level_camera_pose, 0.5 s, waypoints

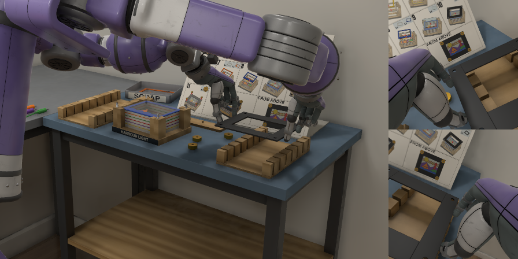R 244 419 1175, -20 97 15, 56 -2 83, 32, tips 14 15 124, 14 79 125, 6 43 74, -10 40 66. L 94 417 1282, 22 97 -14, -60 3 -80, 32, tips 14 -14 125, 14 -80 126, 6 -44 74, -10 -40 66. Base. Camera 503, 1 34 94, 100 -2 0
R561605544480597515556498583032t500500500i500500500m500500500r500500500 L523604570522597486440503420032t500500500i500500500m500500500r500500500 B500500500

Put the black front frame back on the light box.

R537598557479597515556499583033t502500500i502500500 L501598583522597486438503422032t502500500i502500500r500500499
